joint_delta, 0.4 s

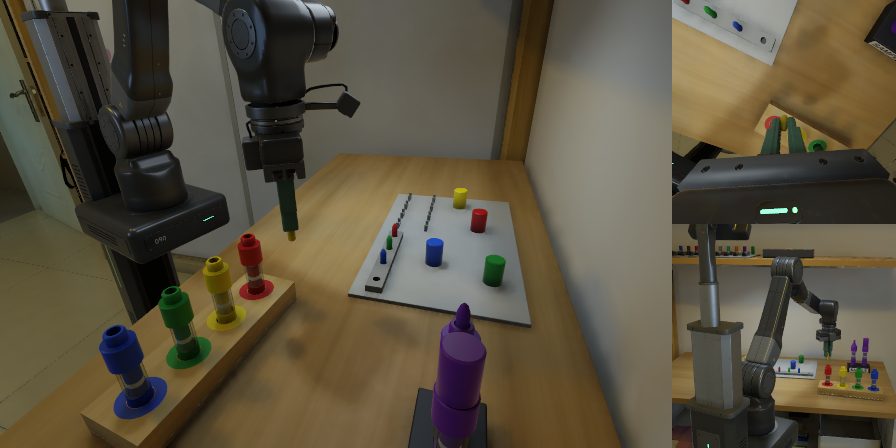R joints 3 41 73 0 65 -50, 611 -92 163, 0 0 -100, 73 -69 0, 10. Torso joints 404. Base. Camera 934 -409 370, -55 71 -44, 81 59 -5

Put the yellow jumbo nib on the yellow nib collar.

R589455529498516412497 B500500500
